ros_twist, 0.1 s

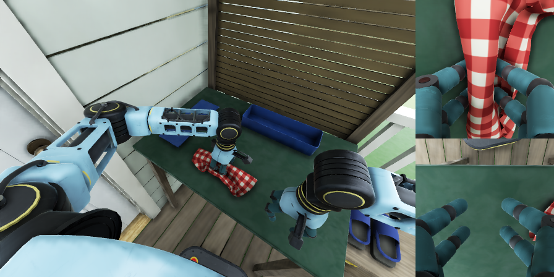R 303 -111 920, 1 0 -100, 19 98 0, 36, tips 18 -26 131, 19 26 131, -19 26 131, -19 -26 131. L 427 99 840, 0 0 -100, -98 21 0, 14, tips 19 13 132, 19 -17 132, -19 -16 133, -19 15 132. Base. Head 23 50. Camera 125 30 1364, 59 25 -76, 39 -92 0

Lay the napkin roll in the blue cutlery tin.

right_twist: {linear: {x: 0.000, y: 0.000, z: 0.000}, angular: {x: 0.00, y: 0.00, z: 0.00}}
right_gripper: {position: 0.036}
right_thumb: {thumb_x: 0.000, thumb_y: 0.000, thumb_z: 0.000}
right_index: {index_x: 0.000, index_y: 0.000, index_z: 0.000}
right_middle: {middle_x: 0.000, middle_y: 0.000, middle_z: 0.000}
right_ring: {ring_x: 0.000, ring_y: 0.000, ring_z: 0.000}
left_twist: {linear: {x: 0.000, y: -0.004, z: 0.025}, angular: {x: 0.00, y: 0.00, z: 0.00}}
left_gripper: {position: 0.000}
left_thumb: {thumb_x: 0.000, thumb_y: 0.000, thumb_z: 0.000}
left_index: {index_x: 0.000, index_y: 0.000, index_z: 0.000}
left_middle: {middle_x: 0.000, middle_y: 0.000, middle_z: 0.000}
left_ring: {ring_x: 0.000, ring_y: 0.000, ring_z: 0.000}
cmd_vel: {linear: {x: 0.000, y: 0.000}, angular: {z: 0.00}}
head: {pan: 0.00, tilt: 0.00}
